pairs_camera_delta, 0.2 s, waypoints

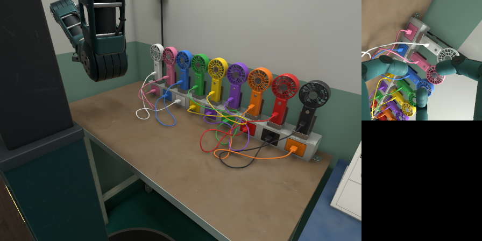R -229 -215 854, 57 14 81, 37 -92 -10, 45, tips 0 -31 136, 27 16 136, -27 15 136. Base. Camera 439, 1 -86 -50

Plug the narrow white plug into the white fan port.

done
